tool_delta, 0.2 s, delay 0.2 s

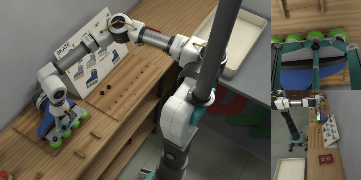R -270 1381 821, 0 100 0, -95 0 -33, 16, tips 0 -15 199, 12 7 199, -12 7 199. Base. Camera 1487, 3 80 60, 100 -4 0

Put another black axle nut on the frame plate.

R501499508500500495485t500509498i492494497m507493497 B500500500
